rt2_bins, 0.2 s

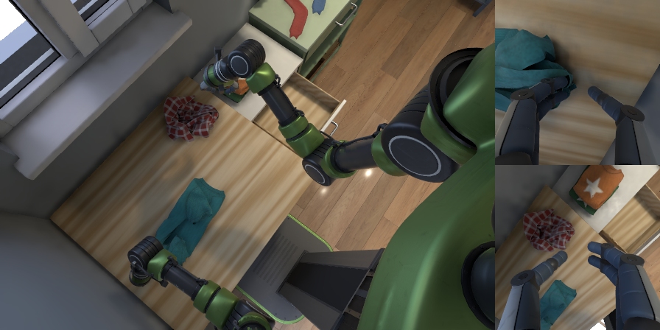R 571 -262 1052, 19 -17 -97, -68 -73 0, 30, tips 0 -24 146, 12 23 147, -12 23 147. L 412 314 793, 0 -7 -100, -8 99 -7, 30, tips 0 24 146, 12 -23 147, -12 -23 147. Base. Camera 210 106 1918, 15 -24 -96, -79 -61 3

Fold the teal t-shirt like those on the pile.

0 128 128 128 128 128 128 195 128 128 128 128 128 128 128 128 128 128 128 128 128 128 128 194 128 127 128 128 129 128 128 129 128 128 128 128
